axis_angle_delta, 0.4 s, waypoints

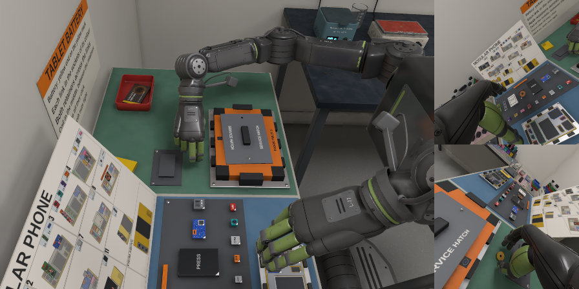R 566 -86 25, -1 0 -100, 0 100 0, 31, tips 15 24 124, 24 70 126, 6 69 126, -10 40 66, -21 39 60. L 409 297 248, 0 0 -100, -100 0 0, 96, tips 15 12 123, 21 -106 124, 4 -106 125, -13 -107 122, -28 -104 102. Base. Camera 575 534 710, -7 -68 -73, -100 3 7

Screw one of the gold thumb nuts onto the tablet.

right position: 0.2 -0.2 -2.0; gripper: 3.1; thumb: 0.0 0.0 0.0; middle: 0.0 0.0 0.0; little: 0.0 0.0 0.0
left position: 0.0 0.0 0.0; rotation: 0.66 -0.74 -0.12 0.1
base: 0.0 0.0 0.0
